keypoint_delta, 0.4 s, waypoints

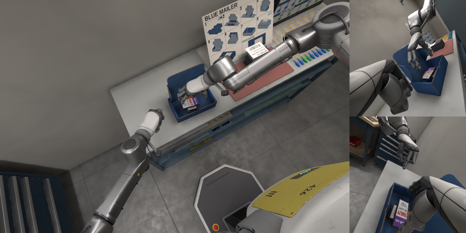R 36 793 395, -2 100 0, -99 -2 -12, 97, tips 10 -5 134, 25 106 135, 7 110 135, -11 110 131. L -114 787 299, 17 88 44, -31 47 -82, 0, tips 22 -48 87, 19 -51 134, 7 -47 81, -11 -43 71. Base. Camera 1786, -6 93 36, 100 7 0

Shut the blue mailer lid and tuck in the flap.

R541437489445506470519494550t503518500i500482500m500482500r500483500 L506498502497502498498502498t500500500i500499500r500500500 B500500500
